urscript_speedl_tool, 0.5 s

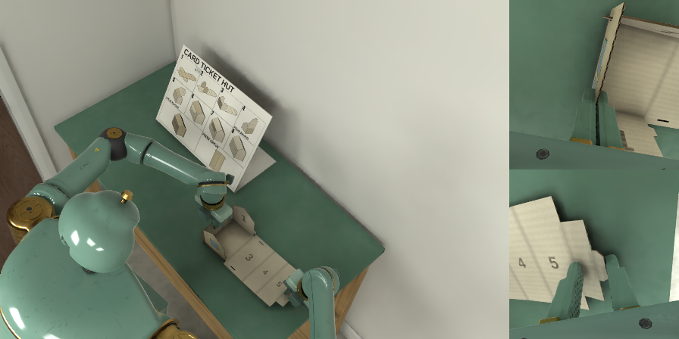R 160 1461 607, -24 94 22, 67 33 -67, 26. L -67 1420 817, 2 100 -2, 71 -3 -70, 1. Base. Camera 1483, 3 81 58, 100 -4 0

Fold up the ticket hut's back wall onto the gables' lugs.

speedl(in_tool([0.001, -0.005, 0.014, -0.59, 0.00, 0.00]), a=5) # right
rq_move(196) # right
speedl(in_tool([0.000, 0.004, 0.002, 0.09, 0.00, 0.00]), a=5) # left
rq_move(255) # left
set_base([0.000, 0.000, 0.000])
